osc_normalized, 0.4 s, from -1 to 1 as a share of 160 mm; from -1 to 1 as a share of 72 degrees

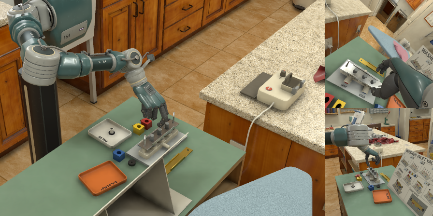R 527 -40 992, -1 0 -100, 100 -1 -1, 49, tips 14 15 124, 24 78 126, 6 79 125, -10 40 66, -22 39 60. Base. Camera 1312 -1154 2045, -45 67 -59, 81 59 5

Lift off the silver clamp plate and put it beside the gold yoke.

[0.068, 0.127, -0.199, 0.000, 0.000, 0.000, -0.02, 0.000, 0.000, 0.000, 0.000, 0.000, 0.000, 0.000, 0.000, 0.000, 0.000, 0.000, 0.000, 0.000, 0.000, 0.000, 0.000, 0.000, 0.000]
